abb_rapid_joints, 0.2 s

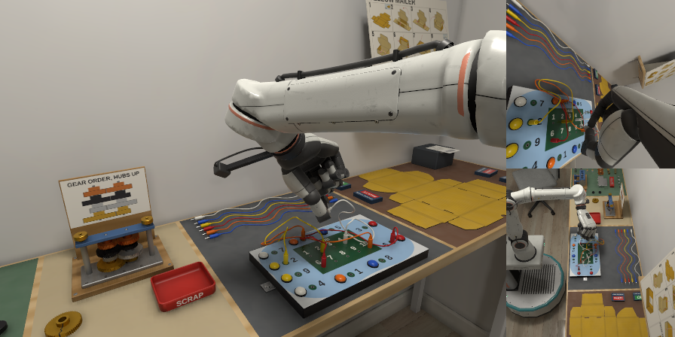R joints -12 -2 100 -78 99 20, 518 -86 128, -33 -39 -86, 74 -67 1, 0, tips 25 53 155, 27 77 157, 9 64 89, -14 61 80, -32 60 72. Torso joints 296. Base. Camera 90 313 419, 84 -44 -31, -48 -88 -3
MoveAbsJ [-11.6,-1.9,99.9,-78.1,99.1,19.9], vmax, fine, tool0;
g_MoveTo 0.0;
Set_thumb [25.1,53.4,154.6];
Set_index [26.7,77.0,156.5];
Set_middle [9.2,63.9,89.2];
Set_ring [-14.0,60.6,79.6];
Set_little [-31.5,59.7,72.3];
Set_torso [295.7];
Set_base [0.0,0.0,0.0];

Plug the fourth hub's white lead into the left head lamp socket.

MoveAbsJ [-17.8,-4.1,104.1,-82.4,102.2,16.3], vmax, fine, tool0;
Set_thumb [26.0,59.5,151.6];
Set_index [27.6,71.4,153.7];
Set_middle [9.2,63.9,89.1];
Set_ring [-14.2,60.4,80.0];
Set_little [-31.1,59.7,72.3];
Set_base [-0.1,0.1,0.0];
